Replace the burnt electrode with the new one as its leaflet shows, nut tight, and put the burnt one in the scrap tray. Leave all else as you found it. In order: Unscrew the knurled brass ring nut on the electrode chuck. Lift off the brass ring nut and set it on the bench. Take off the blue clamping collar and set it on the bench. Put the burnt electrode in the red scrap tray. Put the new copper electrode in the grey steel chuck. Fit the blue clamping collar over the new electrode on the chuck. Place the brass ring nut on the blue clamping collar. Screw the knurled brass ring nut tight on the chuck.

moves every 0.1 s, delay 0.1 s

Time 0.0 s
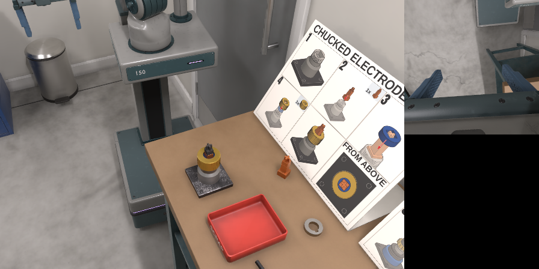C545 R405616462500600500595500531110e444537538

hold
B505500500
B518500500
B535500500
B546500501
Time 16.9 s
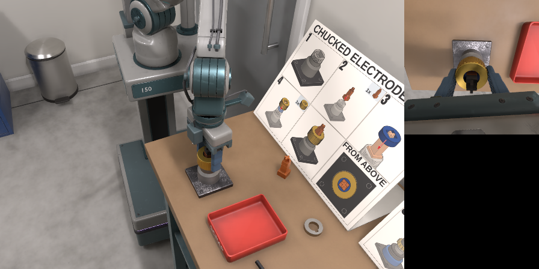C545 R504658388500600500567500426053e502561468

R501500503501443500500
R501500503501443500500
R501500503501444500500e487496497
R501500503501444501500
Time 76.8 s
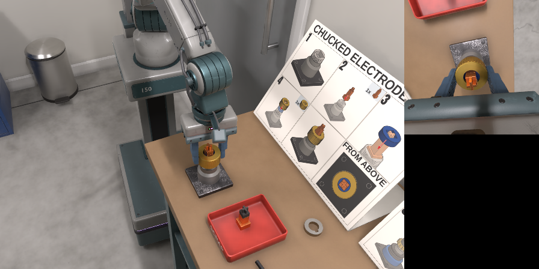C545 R503657389500600499404500472052e466558458

R500500501501500500500
hold
R500500501501503500500
R500500501501522500500
R500500501501543500500
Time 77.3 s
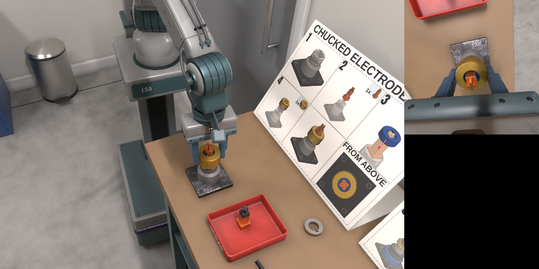C545 R503657389500600499403500476052e467558458

R500500501501553499500
R499500501501555499500
R499500501501556499500
R499500501501556499500
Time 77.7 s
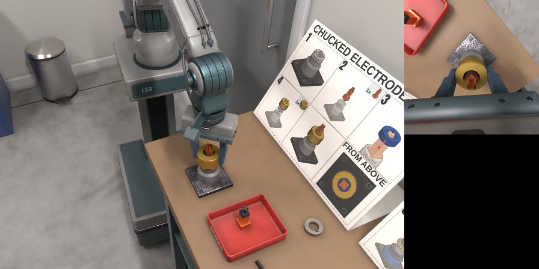C545 R503657389499600499409500541052e471557460

R498501501501556499500
R498501501501555499500
R498501502500555499500
R498501502500556499500
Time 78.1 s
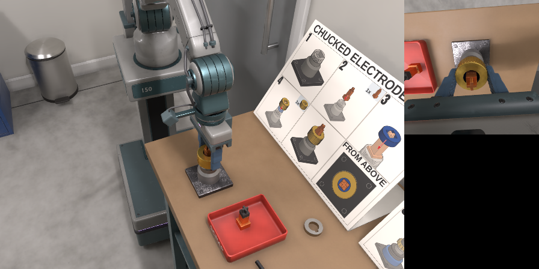C545 R504657388499600500477500597052e478557462

R498501502500556499500
R498501502500556499500
R497501503500556499500e516500506
R497501503500555500500
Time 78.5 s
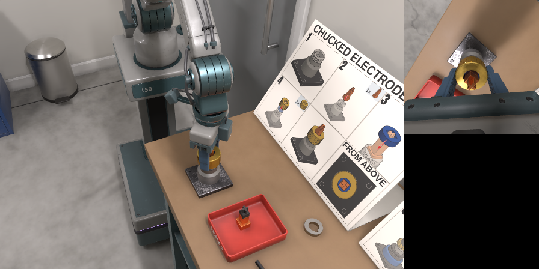C545 R504657388500600500555500584052e484557464

R497501503500555500500
R498501503500556500500
R498501504501556500500
R498501504501556500500
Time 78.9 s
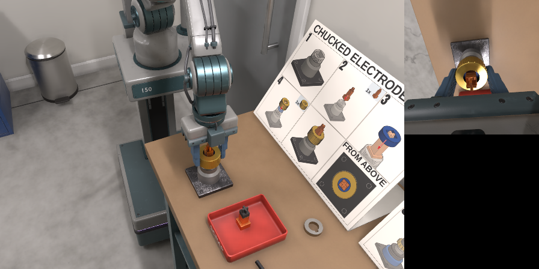C545 R504657388500600500596500528052e489557465

R498501504500555500500
R498501504500555500500
R498501504500556499500
R498501504500556499500
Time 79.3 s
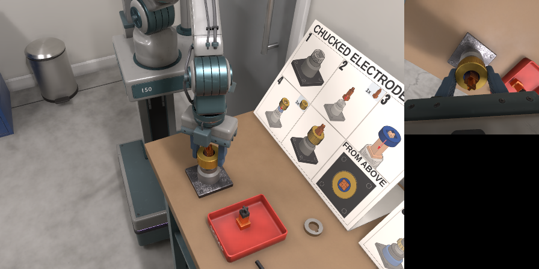C545 R504657388500600500581500441052e496559467

R499501503500555499500
R499501503500555499500
R499501503500555500500
R499501503500556500500e519508505
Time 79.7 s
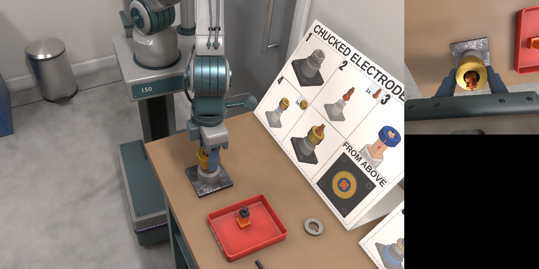C545 R504657388500600500513500401052e503561468

R499501502500556500500
R499501502499555500500
R499501502499555500500
R498501502499556500500
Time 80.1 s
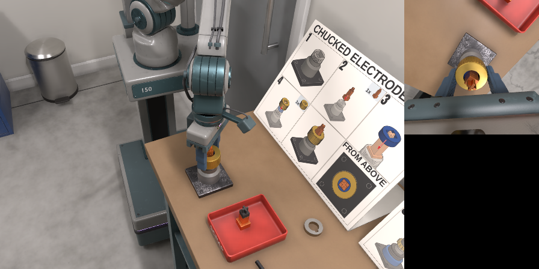C545 R504657389500600500437500422052e510565470

R498501501499556500500
R498501501500552500500
R498501501500533500500
hold
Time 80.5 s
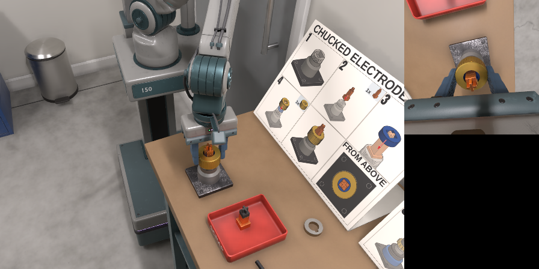C545 R504657389501600500401501487052e516569471

hold
hold
R499499500500500500500
hold
hold
R499499500
R500499500500500500500
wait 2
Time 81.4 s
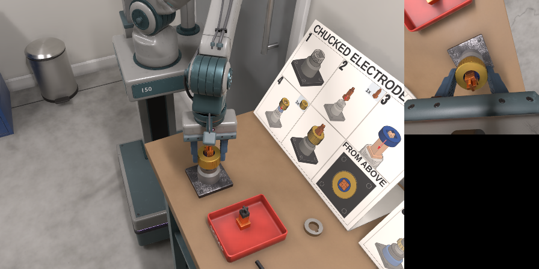C545 R504657389500600500400501492052e517570471

hold
R499500500500500500515
R499500500500500500512
hold
hold
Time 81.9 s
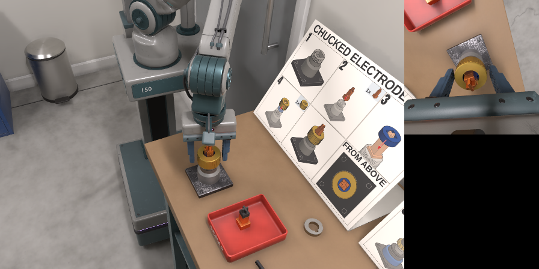C545 R504657389501600500400501492064e516570471

R500500500500494500500
R499501501500474501500
R498501501500455500500
R499501501500446500500
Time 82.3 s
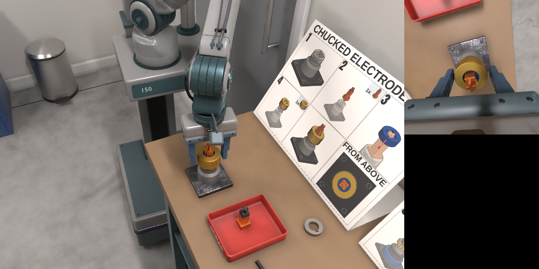C545 R504658389500600500409500458064e513567471

R499500500500444500500
R500500500500444500500
R500499500500444500500
R500500500500444500500
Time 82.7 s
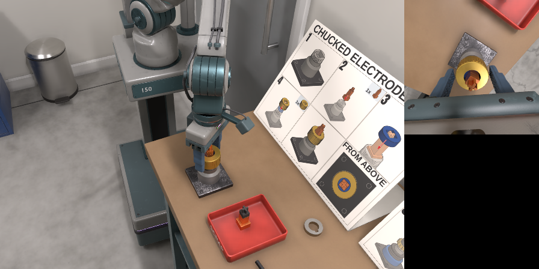C545 R504658389500600500469500405064e505562469

R500500500500444500500
R500500500500444500500e486495496
R500499500501444500500
R501500500501444500500
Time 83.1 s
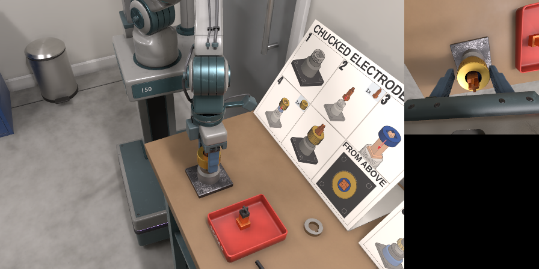C545 R504658389500600500548500412064e499560468

R500500500500444500500
R499500500500444500500
R500499500500444500500
R500499500500444500500
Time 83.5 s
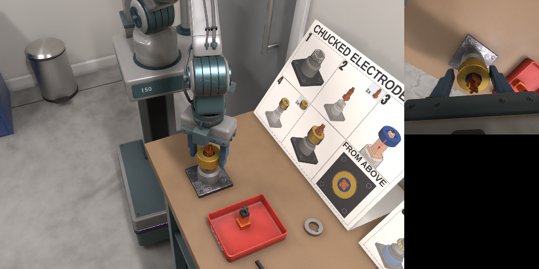C545 R503658389500600500594500466064e494558466

R500500500500444500500
R500500500500444500500
R500500500500444500500
R500500500500444500500
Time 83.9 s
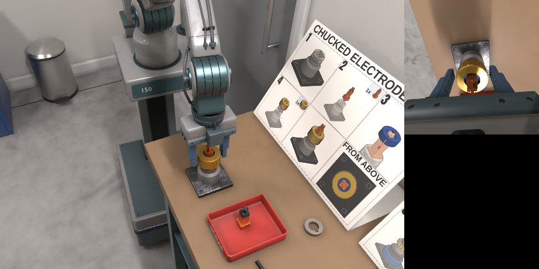C545 R503658389500600500584500555064e485557464

R500500500500444500500
R500500500500444500500e489499497
R500499500500444500500
R501500501500444500500
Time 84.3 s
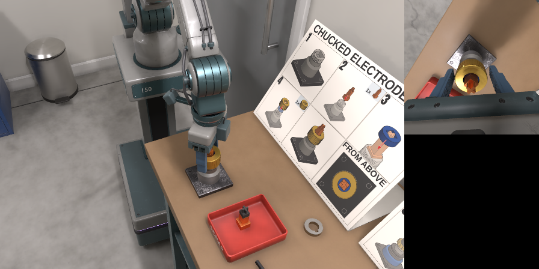C545 R503658389500600500517500599064e480556462

R500500500500444500500
R500500500500444500500
R500500500500444500500
R500500500499444500500
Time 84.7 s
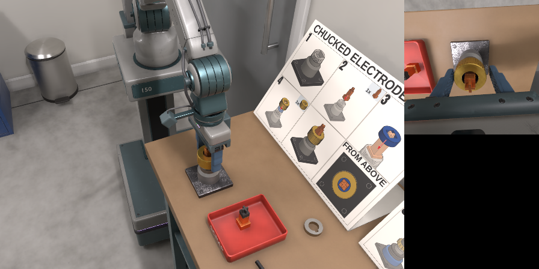C545 R503658389500600500439500579064e474557460

R500500500499444500500
R500500500500444500500
R500500500500444500500
R500500500500444500500e488503495
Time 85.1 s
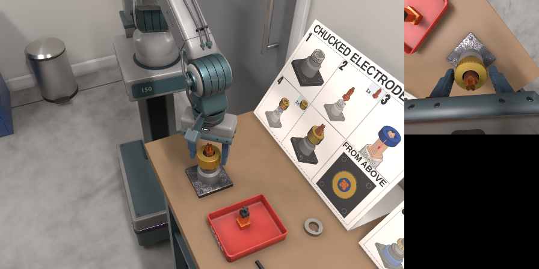C545 R503658389500600500400500509064e467558458

R500499500500449500500
R501499500500469500500
R500500500500489500500
hold
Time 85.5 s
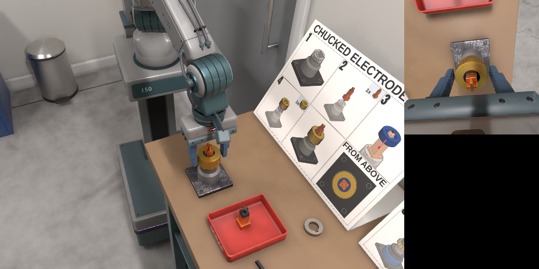C545 R503658389500600500408500462064e465559457

R500500500500500499473
hold
hold
R500500500500500500500
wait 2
R500500500500523500500
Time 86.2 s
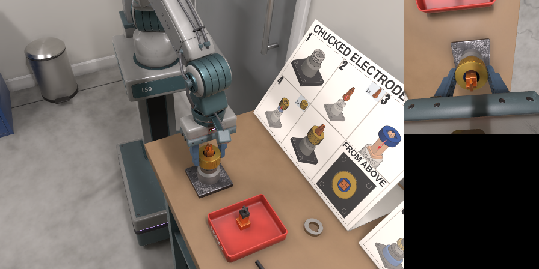C545 R503658389500600500408500461053e464559457

R500500500500545500500
R500500500500555500500
R500500500500555500500
R499500500501555500500
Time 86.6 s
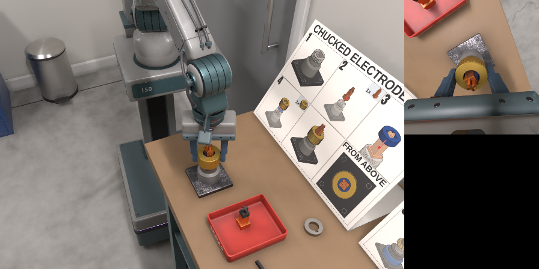C545 R503658389500600500401500512053e468558458

R499500500501555500500
R498500501500556500500
R498500501500556500500
R498500501500556500500
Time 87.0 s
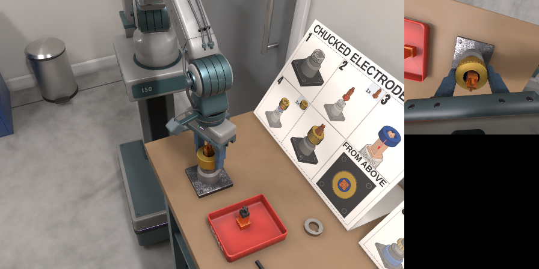C545 R504658389500600500449500586053e475557461

R498500501500555500500
R497501502500555500500
R497501502500555500500
R497501503500556500500
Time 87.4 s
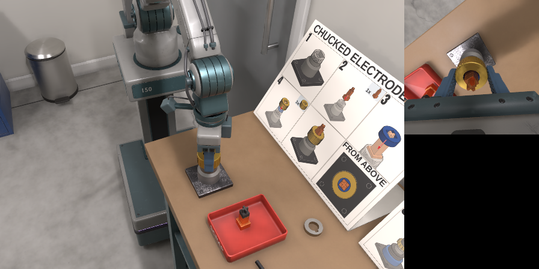C545 R504658388500600500527500596053e481557462

R497501503501556500500
R497501503501555500500
R497501504501555500500
R498501504501555500500
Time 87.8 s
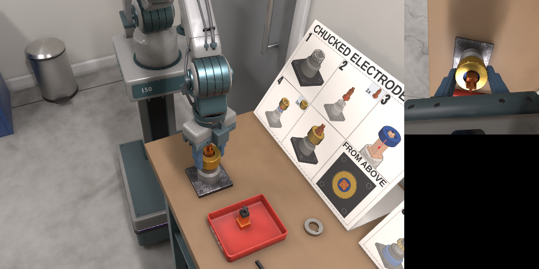C545 R504658388500600499583500555053e485557464

R498501504501556500500
R498501504501556499500
R498501504501555499500
R498501504500555499500
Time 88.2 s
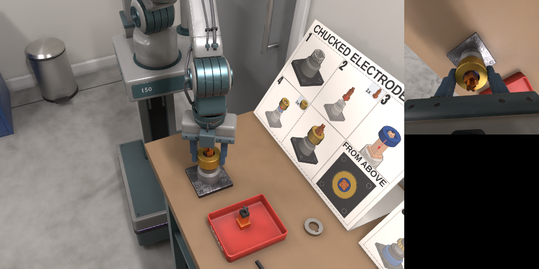C545 R504658388500600499595500468053e493558466

R499501504500555499500
R499501504500555499500
R499501503500555499500
R499501503500556499500
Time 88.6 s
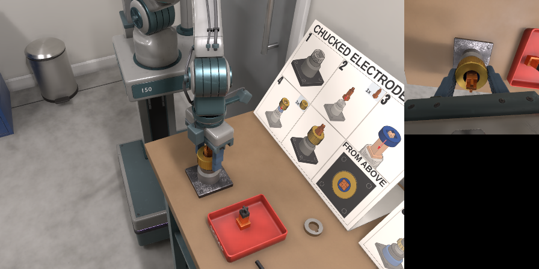C545 R503658388500600500542500409053e499560467

R499501503500556499500
R499501502499555500500
R499501502499555500500
R499501502500555500500e521510505
